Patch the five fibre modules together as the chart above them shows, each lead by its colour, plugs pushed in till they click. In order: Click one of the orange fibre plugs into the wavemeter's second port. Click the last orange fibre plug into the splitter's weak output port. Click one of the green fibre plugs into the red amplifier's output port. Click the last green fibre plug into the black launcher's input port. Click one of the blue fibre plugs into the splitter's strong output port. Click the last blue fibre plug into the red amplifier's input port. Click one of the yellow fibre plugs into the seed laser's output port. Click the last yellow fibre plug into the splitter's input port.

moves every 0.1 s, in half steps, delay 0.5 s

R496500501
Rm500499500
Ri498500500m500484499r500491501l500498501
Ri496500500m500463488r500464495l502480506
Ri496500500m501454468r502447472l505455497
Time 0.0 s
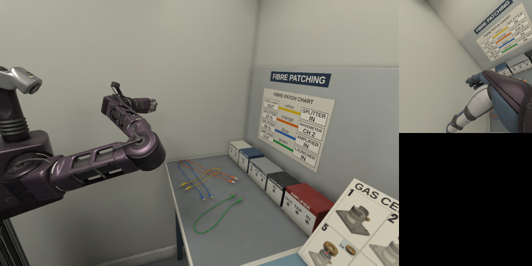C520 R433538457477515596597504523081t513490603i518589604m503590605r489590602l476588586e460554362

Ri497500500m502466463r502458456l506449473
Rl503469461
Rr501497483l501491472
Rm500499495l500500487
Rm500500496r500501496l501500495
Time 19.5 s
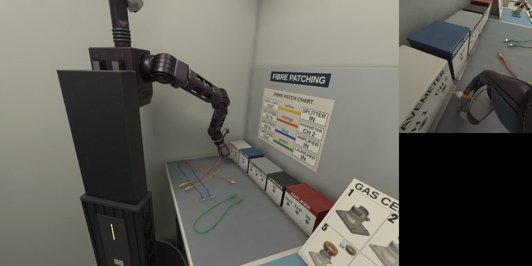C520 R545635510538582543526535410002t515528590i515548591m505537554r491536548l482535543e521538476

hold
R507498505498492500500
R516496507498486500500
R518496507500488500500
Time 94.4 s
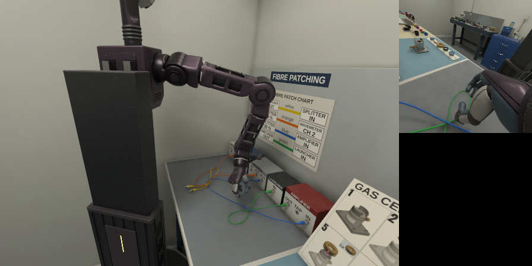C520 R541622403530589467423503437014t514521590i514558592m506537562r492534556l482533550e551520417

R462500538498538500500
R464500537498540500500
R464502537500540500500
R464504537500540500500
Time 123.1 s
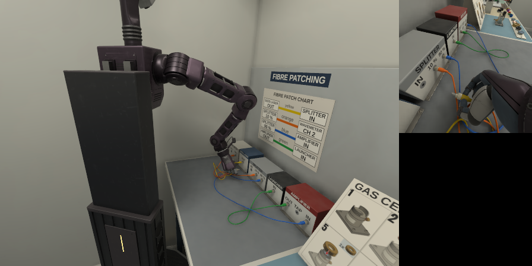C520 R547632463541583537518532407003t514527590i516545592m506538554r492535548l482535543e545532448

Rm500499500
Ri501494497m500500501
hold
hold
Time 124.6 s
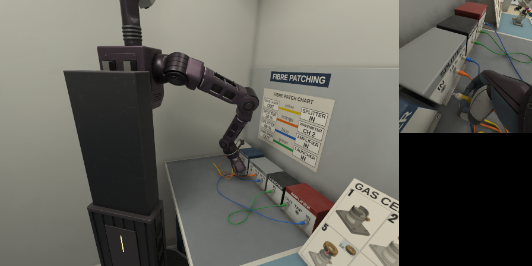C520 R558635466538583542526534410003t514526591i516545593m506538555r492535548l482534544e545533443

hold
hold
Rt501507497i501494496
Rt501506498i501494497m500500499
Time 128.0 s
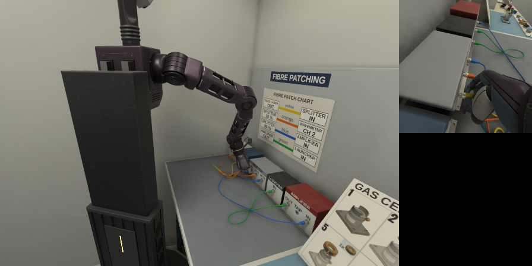C520 R566634469540585534508534406000t507535588i515550592m506538553r492536547l482535543e545533446

R508498509
R503498506
R500498502
R496498501
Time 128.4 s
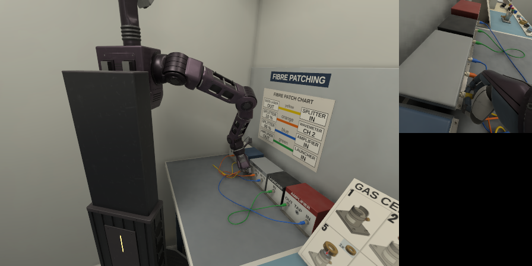C520 R566635469540585535508534406000t509535588i515550592m506538553r492536547l482535543e545533446

hold
hold
R498498500t509523482i507471476
R496496499t507517488i505475483m500500502r500499501l500499501
R484486493t505502498i501493495m500499506r500498505l501498504
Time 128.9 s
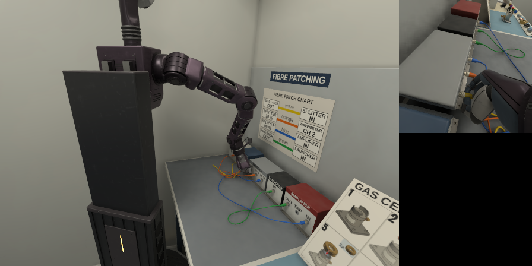C520 R566635469540585535509534406000t510534588i515550592m506538553r492536547l482535543e545533446

R471474487t504490501i499507499l500499504
R458466482t503488501i499510499m500500505l500499503
R447464478t501488501i499510499m500501503r500500502
R434468474500502500500t500495500i499504500m500500504l500500501
R421468470r500500502l500500501
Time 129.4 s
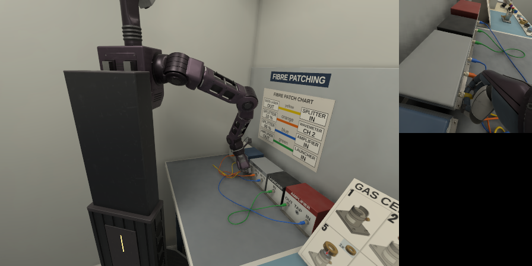C520 R566635469540585535509534406000t510533589i515549592m506537553r492536547l482535543e545532445

R419450473t500501500l500500501
R428432477r500500502l500500501
R444430484i500499500r500500502l500500501
R462440491
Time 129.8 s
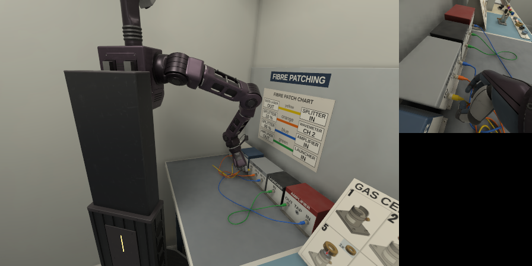C520 R559629466540585535509534407014t514521591i514558591m506537560r492534552l482533547e548528442

R481466496l501500501
R492488500
hold
hold
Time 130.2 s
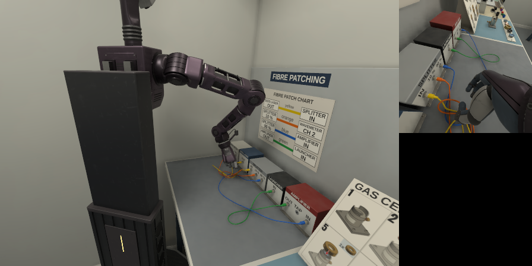C520 R543619460540585535508534407014t514521590i514558591m506537563r492534554l482533549e550525437

hold
hold
hold
hold
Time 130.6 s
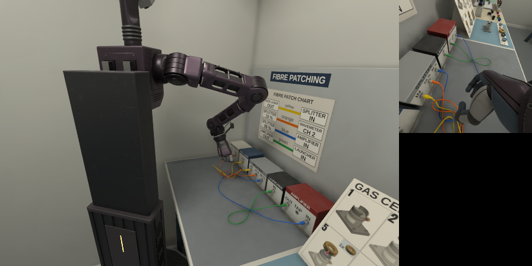C520 R538611459540585535508535407014t514521590i514558591m506537563r492534555l482533550e551522434

hold
hold
hold
hold
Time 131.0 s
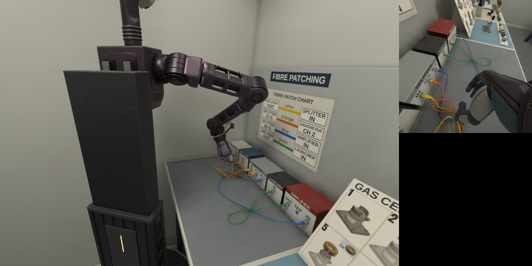C520 R538611459540585535508534406014t514521590i514558591m506537563r492534556l482533550e551522434

hold
hold
hold
hold
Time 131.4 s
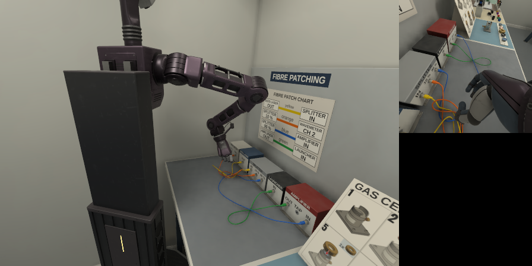C520 R538611459540585535508534406014t514521590i514558591m506537563r492534556l482533550e551522434

done
